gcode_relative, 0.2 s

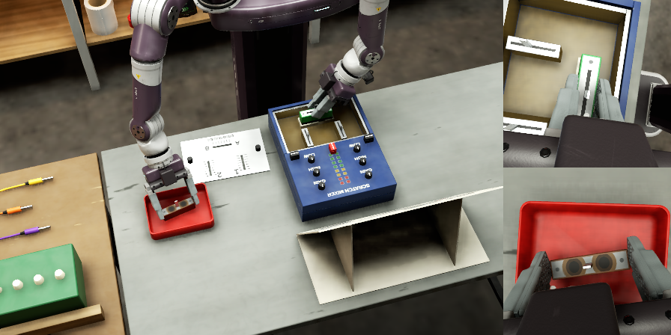R 525 -418 41, 53 12 -84, 20 -98 -1, 84. L 365 -10 95, 0 -57 -82, -100 0 0, 21. Base. Camera 1487 -417 1492, -57 11 -81, 25 97 -4

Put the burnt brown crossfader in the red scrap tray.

T1 G91 G1 X-0.3 Y0.3 Z-5.8 A0.0 B0.0 C0.0 S73.9
T2 G91 G1 X-0.5 Y-0.4 Z-0.4 A0.0 B-0.1 C0.3 S0.0
